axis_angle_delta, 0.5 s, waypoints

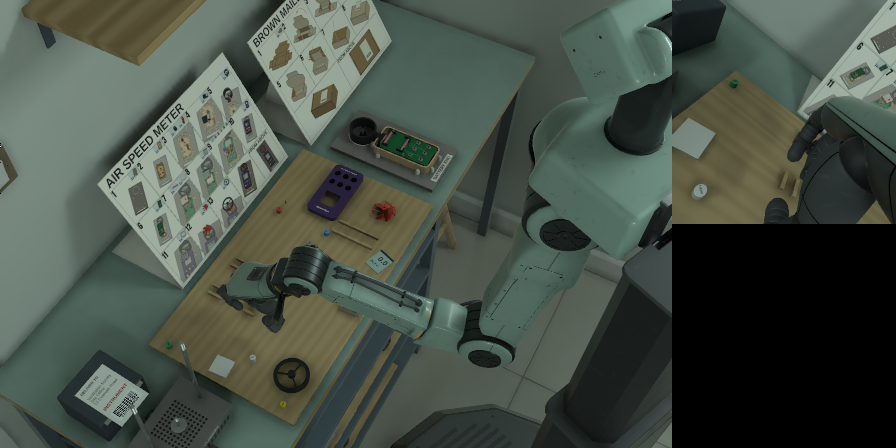R 486 305 834, -1 0 -100, 92 39 -1, 29, tips 22 23 129, 22 90 130, 8 52 89, -14 48 79. Base. Camera -284 667 2288, 47 -35 -81, -61 -79 -1

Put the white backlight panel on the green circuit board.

position: -2.8 9.2 -1.6; rotation: -0.05 -0.21 0.98 1.2; gripper: 2.9; thumb: 0.0 0.0 0.0; index: 0.0 0.0 0.0; middle: 0.0 0.0 0.0; ring: 0.0 0.0 0.0
base: 0.1 0.0 0.0
